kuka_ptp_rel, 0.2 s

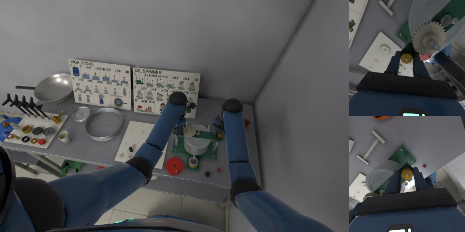R joints -9 22 82 0 -104 -139, 562 -141 193, 0 0 -100, -53 -85 0, 36. L joints -16 24 78 0 -103 139, 562 79 192, -1 0 -100, -84 -54 0, 36. Torso joints 835. Base. Camera 102 13 951, 58 10 -81, 17 -98 0

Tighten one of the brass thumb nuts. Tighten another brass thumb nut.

R: PTP_REL {A1 0.02, A2 -0.02, A3 0.02, A4 -0.01, A5 -0.05, A6 -14.73}
L: PTP_REL {A1 -0.10, A2 -0.19, A3 0.41, A4 -0.20, A5 0.12, A6 14.75}
